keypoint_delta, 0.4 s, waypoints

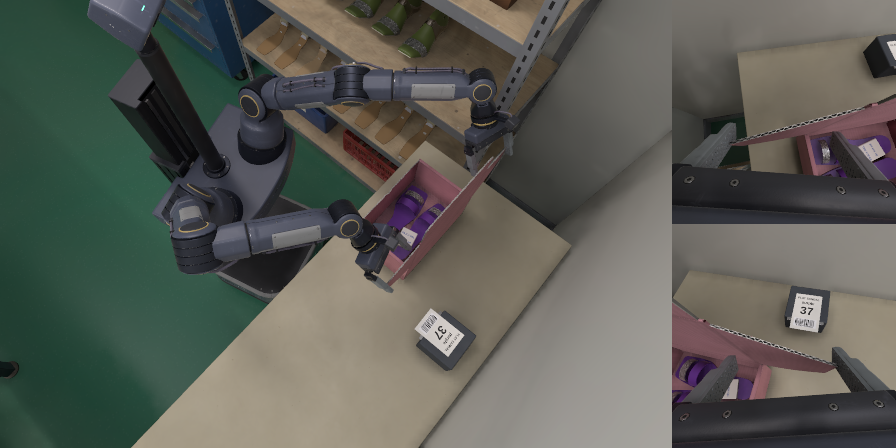R 118 1066 298, 58 77 -28, -43 -1 -90, 110. L 390 1070 594, 30 83 -47, -84 0 -54, 110. Base. Camera 1329, -3 93 36, 100 3 0

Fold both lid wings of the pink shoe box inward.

R479499541504500492495501497 L458498515506500500501500507 B500500500
